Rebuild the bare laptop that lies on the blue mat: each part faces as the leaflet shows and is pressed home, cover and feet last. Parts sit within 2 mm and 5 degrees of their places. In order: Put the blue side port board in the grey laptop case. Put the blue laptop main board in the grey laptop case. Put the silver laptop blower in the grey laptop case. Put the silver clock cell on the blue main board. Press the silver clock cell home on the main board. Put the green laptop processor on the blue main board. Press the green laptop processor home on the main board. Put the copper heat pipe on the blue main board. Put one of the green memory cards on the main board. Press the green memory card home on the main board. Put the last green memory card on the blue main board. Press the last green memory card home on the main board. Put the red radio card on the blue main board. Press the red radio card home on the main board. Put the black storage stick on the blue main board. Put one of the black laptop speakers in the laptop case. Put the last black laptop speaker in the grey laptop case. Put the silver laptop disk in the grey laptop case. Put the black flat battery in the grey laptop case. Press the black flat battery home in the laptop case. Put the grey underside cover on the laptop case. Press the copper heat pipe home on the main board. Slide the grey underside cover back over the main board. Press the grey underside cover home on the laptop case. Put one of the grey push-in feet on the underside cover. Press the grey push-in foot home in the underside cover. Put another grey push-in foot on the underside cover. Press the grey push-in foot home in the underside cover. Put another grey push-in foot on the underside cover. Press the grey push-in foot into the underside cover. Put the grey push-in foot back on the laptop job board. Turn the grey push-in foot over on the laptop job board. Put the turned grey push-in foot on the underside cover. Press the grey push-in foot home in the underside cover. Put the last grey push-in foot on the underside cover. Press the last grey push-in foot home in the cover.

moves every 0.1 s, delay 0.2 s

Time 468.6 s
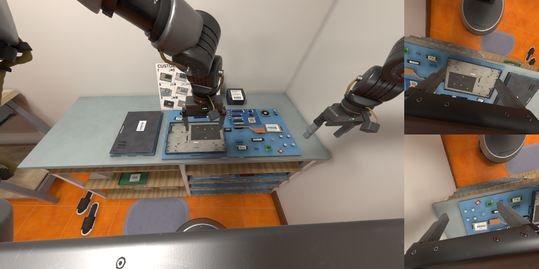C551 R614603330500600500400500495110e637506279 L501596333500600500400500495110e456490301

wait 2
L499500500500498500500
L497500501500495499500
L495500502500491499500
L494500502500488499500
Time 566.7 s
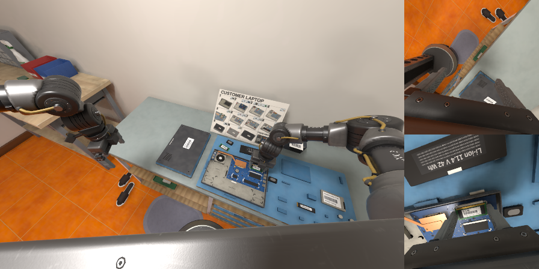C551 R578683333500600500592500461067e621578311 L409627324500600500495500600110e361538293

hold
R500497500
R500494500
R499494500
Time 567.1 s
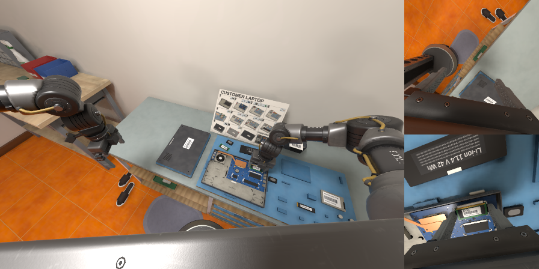C551 R578683333500600500592500461073e621578311 L409627324500600500495500600110e361538293

R498496499
hold
R499499500
hold
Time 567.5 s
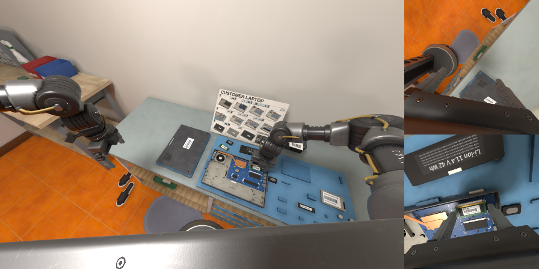C551 R577681333500600500592500461073e621577311 L409627324500600500495500600110e361538293

R499500500500500500460
R499500500500500500460
R499500500500500500460
R499500500500500500463
hold
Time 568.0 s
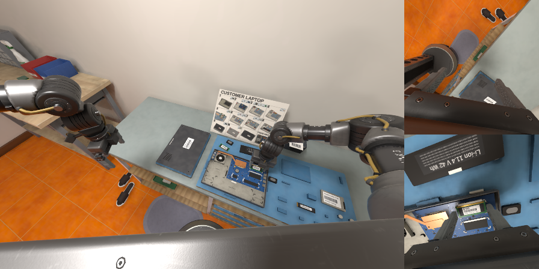C551 R578681333500600500592500461060e621577311 L409627324500600500495500600110e361538293

hold
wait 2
R499502500
R499505500
R499507500
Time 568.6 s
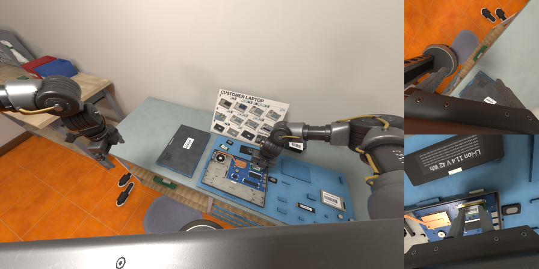C551 R578681333500600500592500461030e621577311 L409627324500600500495500600110e361538293

R499508500
R499507500
R499509500
R499510500
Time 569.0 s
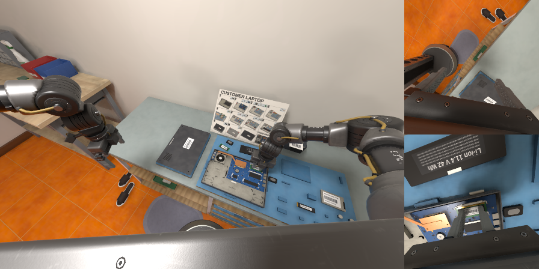C551 R578683333500600500592500461030e621578311 L409627324500600500495500600110e361538293

hold
hold
R499505500
R499499500499499500500
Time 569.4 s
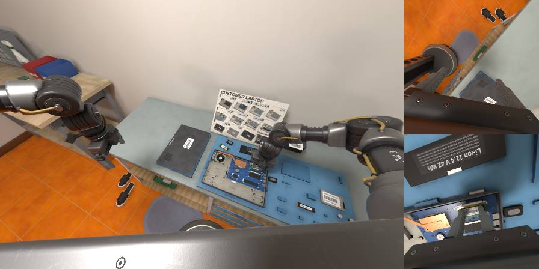C551 R578683334500600501592500461030e621578312 L409627325500600500495500600110e362538294

R496487503499496500500
R493476506500491500500e501482505
R488475510500485500500e496481509
R483482513500480500503e489486512
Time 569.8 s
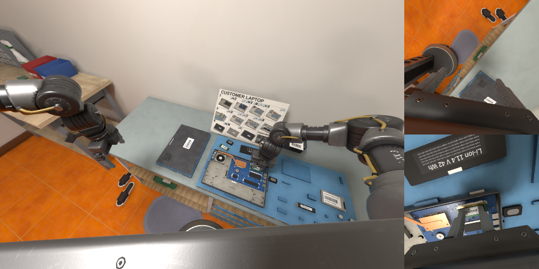C551 R577681333500600500593500463030e621577311 L409627324500600500495500600110e361538292

R477491518500475500500
R472496524500470500504
R469500528500468500500
R465500532500467500500
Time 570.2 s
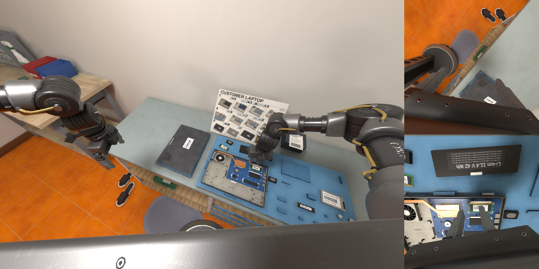C551 R571674339500600500599500489033e615571317 L408627324500600500495500600110e360538293

R462500535500467500500
R460500536500468500504
R462500535501469500500
R464501532501470500500
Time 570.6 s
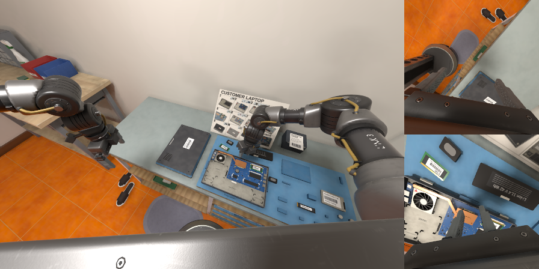C551 R558674351500600499594500534034e601570325 L409627324500600500495500600110e361538293

R468502528501473500500
R473504523500478500500
R479507520500485500500
R484510515500491500503
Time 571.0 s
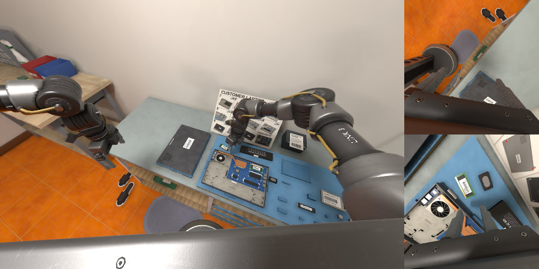C551 R545674364500600500573500568038e582570331 L410627324500600500495500600110e362538293

R489512510501496500500
R493512506
R497511503
R499509501
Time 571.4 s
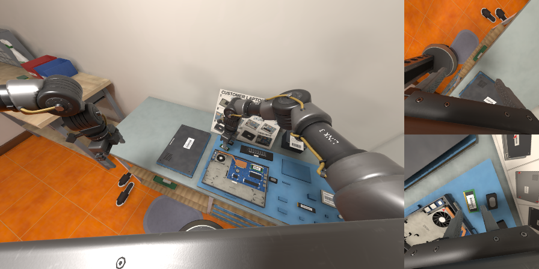C551 R538677371500600499561501579041e571573332 L410627324500600500495500600110e363538293

R499506500
R499503500
hold
hold
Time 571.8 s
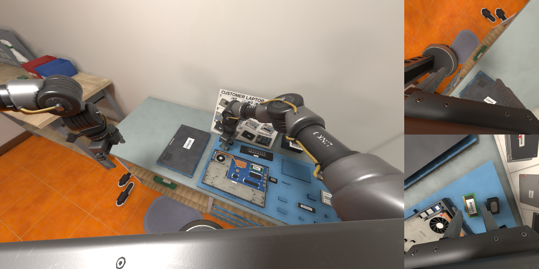C551 R537681371500600500561500579041e567576331 L410627324500600500495500600110e362538293

hold
hold
hold
R499507501500499500497
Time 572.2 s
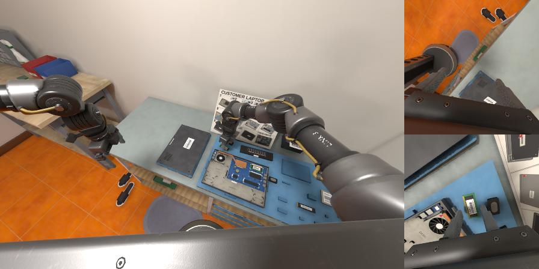C551 R537681371500600500561500579041e567576331 L410627324500600500495500600110e362538293

R498513501
R498516500
R498513500
R498508500
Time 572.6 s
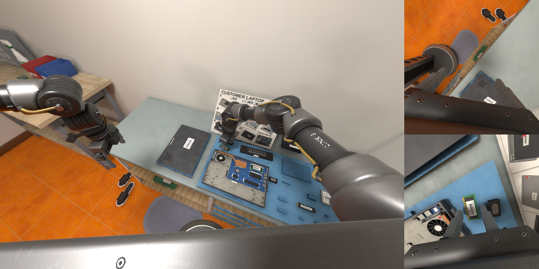C551 R537684372499600500561500580038e566578331 L410627324500600500495500600110e363538293

hold
hold
R500501500500500499493
hold
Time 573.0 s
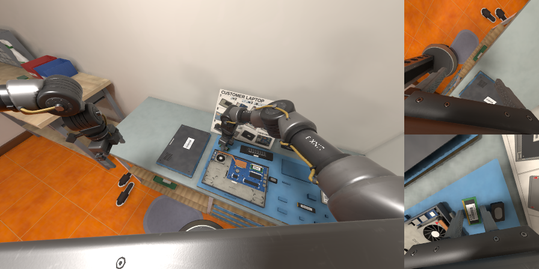C551 R537687372500600500561500579038e564581330 L410627324500600500495500600110e362538293

hold
hold
R499500500500500500496
hold
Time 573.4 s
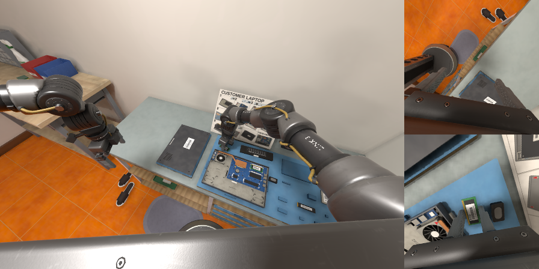C551 R537687372500600500561500579031e563581330 L410627324500600500495500600110e363538293

hold
R499501501500500500490
R499501501500500500490
R499500500500500500490
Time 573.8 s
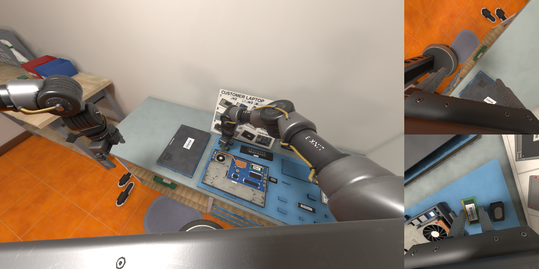C551 R537687372500600500561500579030e564581330 L410627324500600500495500600110e363538293

hold
hold
hold
R499495501
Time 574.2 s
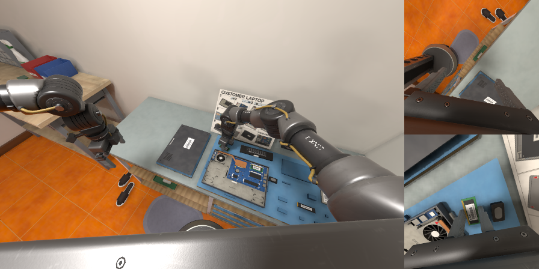C551 R537687372500600500561500579029e564581330 L410627324500600500495500600110e363538293

R499489500500501500500
R500478499500504500500
R502471497500507500500
R504471495500514500500
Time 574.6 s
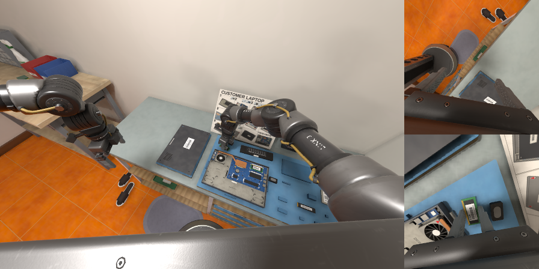C551 R537685372500600500561500579029e565579331 L410627324500600500495500600110e363538293

R506477491499523500500
R508488488499531500500e521494499
R510495486499537500500
R512500483500541500500
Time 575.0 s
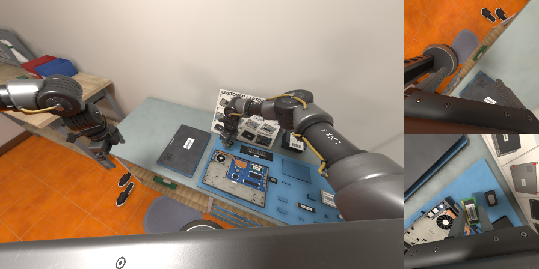C551 R538675370500600500575500566029e573572332 L410627324500600500495500600110e363538293

R514500479500543500500
R516500476500543500500
R519500474499544500500
R521501471499543500500
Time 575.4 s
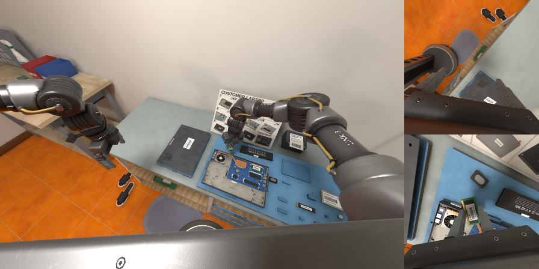C551 R543674363500600500599500517029e584574330 L410628324500600500495500600110e362538293

R522500470500543500500
R522500469500544500500
R522500469499544500500e533506483
R522500469499544500500e532505482
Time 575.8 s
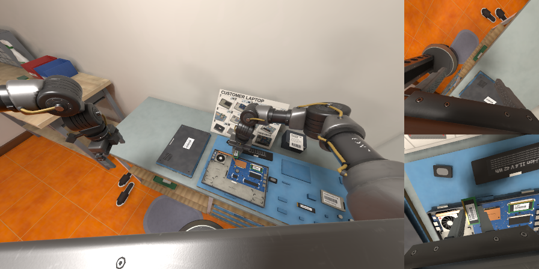C551 R551674352500600500591500458029e598578324 L410627324500600500495500600110e362538293

R522501469499544500500e531503482
R521501470500544500500e529499483
R520500471499544500500e526497484
R518500474499543500500e524499483
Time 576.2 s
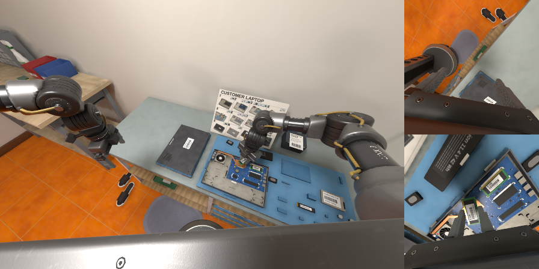C551 R560674339500600500551500414029e610580317 L409627324500600500495500600110e361538293

R516501477499541500500
R513501481500536500500
R511502484500529500500
R509505486500520500500
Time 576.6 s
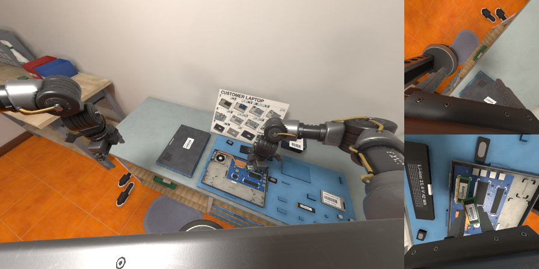C551 R568674329500600500494500400029e619580311 L409627324500600500495500600110e361538293

R506507490500512500500
R504509493499506500500
R502510496
R500510498
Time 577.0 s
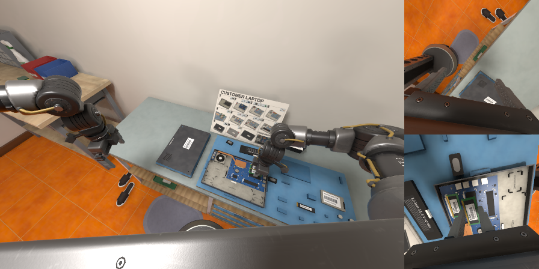C551 R572676323500600500464500407029e624582306 L409627324500600500495500600110e361538293

R499510499
R499507500
R499505500
R499503500501500500500
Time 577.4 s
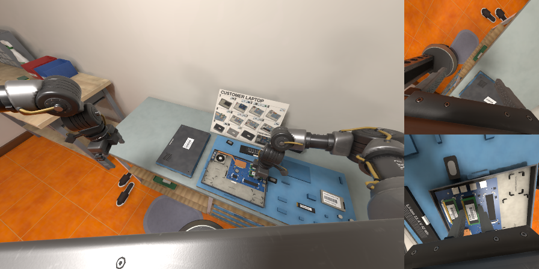C551 R573679322500600499462499408029e624584305 L409627324500600500495500600110e361538292

hold
hold
hold
hold
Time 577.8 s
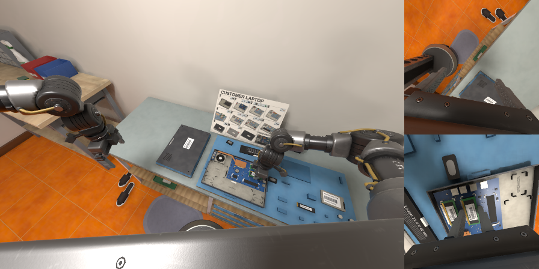C551 R573681322500600500462500408029e624585305 L409627324500600500495500600110e361538293

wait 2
R499502500502500498500
R499504500505500498500
R499505500505500498500
R500505500503500499510
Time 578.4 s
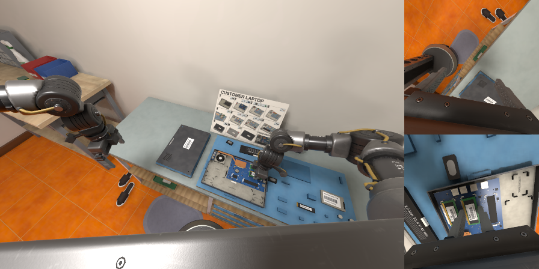C551 R573681322501600502462502408029e624585305 L409627324500600500495500600110e361538293

R500504500501500499506
hold
hold
hold
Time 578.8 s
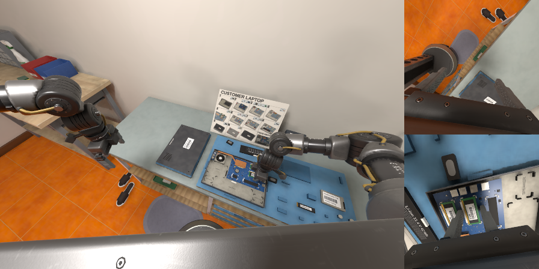C551 R573683322503600506462506408038e624587304 L409627324500600500495500600110e361538293

R498497500
R498494500
R498494500498500501500
R499496500496500502500
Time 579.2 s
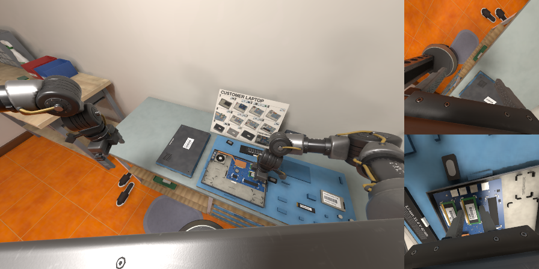C551 R573683322503600506462506408035e623587304 L409627324500600500495500600110e361538293

R499498500495500502500
hold
R499500500498500501500
hold
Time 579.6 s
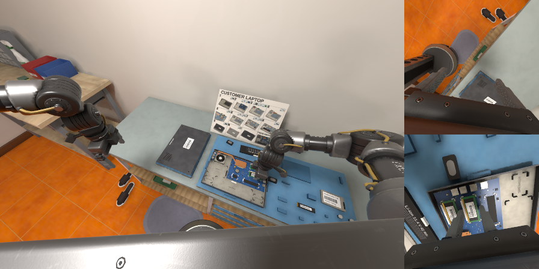C551 R573681322500600501462501408035e624586304 L409627324500600500495500600110e361538293

hold
R499500500500500500465
hold
hold
